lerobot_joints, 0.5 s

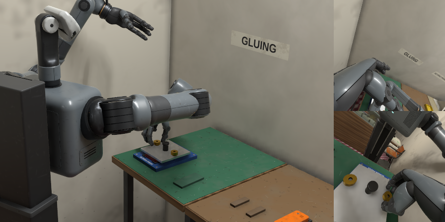R joints 78 43 -88 61 -50 90 61, 534 -90 55, -1 0 -100, -83 56 0, 35, tips 17 21 123, 26 72 125, 6 72 124, -13 40 66. L joints 66 37 -8 103 81 -87 90, 580 20 477, -21 -90 -39, -95 10 29, 96, tips 17 13 122, 29 -106 123, 6 -107 125, -18 -107 121. Torso joints 629. Camera -1000 -973 866, 82 45 -36, 49 -87 3
{"right_j1.pos": 78.0, "right_j2.pos": 43.3, "right_j3.pos": -87.7, "right_j4.pos": 61.0, "right_j5.pos": -49.9, "right_j6.pos": 90.0, "right_j7.pos": 61.2, "right_grip.pos": 36, "right_thumb_x.pos": 17.1, "right_thumb_y.pos": 21.0, "right_thumb_z.pos": 123.4, "right_index_x.pos": 25.8, "right_index_y.pos": 72.3, "right_index_z.pos": 125.0, "right_middle_x.pos": 5.6, "right_middle_y.pos": 71.8, "right_middle_z.pos": 124.4, "right_ring_x.pos": -13.1, "right_ring_y.pos": 40.2, "right_ring_z.pos": 66.2, "left_j1.pos": 66.0, "left_j2.pos": 36.6, "left_j3.pos": -7.7, "left_j4.pos": 102.6, "left_j5.pos": 80.9, "left_j6.pos": -87.0, "left_j7.pos": 89.6, "left_grip.pos": 100, "left_thumb_x.pos": 16.9, "left_thumb_y.pos": 12.6, "left_thumb_z.pos": 122.0, "left_index_x.pos": 29.1, "left_index_y.pos": -106.0, "left_index_z.pos": 123.5, "left_middle_x.pos": 5.6, "left_middle_y.pos": -106.9, "left_middle_z.pos": 124.6, "left_ring_x.pos": -18.0, "left_ring_y.pos": -107.0, "left_ring_z.pos": 121.0, "t1.pos": 629.1}

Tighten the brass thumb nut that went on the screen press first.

{"right_j1.pos": 78.1, "right_j2.pos": 43.3, "right_j3.pos": -87.7, "right_j4.pos": 61.1, "right_j5.pos": -49.9, "right_j6.pos": 89.9, "right_j7.pos": 61.4, "right_grip.pos": 24, "right_thumb_x.pos": 17.2, "right_thumb_y.pos": 23.3, "right_thumb_z.pos": 123.5, "right_index_x.pos": 25.5, "right_index_y.pos": 64.9, "right_index_z.pos": 124.3, "right_middle_x.pos": 5.6, "right_middle_y.pos": 62.8, "right_middle_z.pos": 124.4, "right_ring_x.pos": -13.3, "right_ring_y.pos": 40.2, "right_ring_z.pos": 66.0, "left_j1.pos": 66.0, "left_j2.pos": 36.6, "left_j3.pos": -7.6, "left_j4.pos": 102.6, "left_j5.pos": 80.9, "left_j6.pos": -87.0, "left_j7.pos": 89.6, "left_grip.pos": 100, "left_thumb_x.pos": 16.8, "left_thumb_y.pos": 12.6, "left_thumb_z.pos": 122.0, "left_index_x.pos": 29.1, "left_index_y.pos": -105.9, "left_index_z.pos": 123.5, "left_middle_x.pos": 5.6, "left_middle_y.pos": -106.9, "left_middle_z.pos": 124.6, "left_ring_x.pos": -18.0, "left_ring_y.pos": -107.0, "left_ring_z.pos": 121.0, "t1.pos": 629.1}
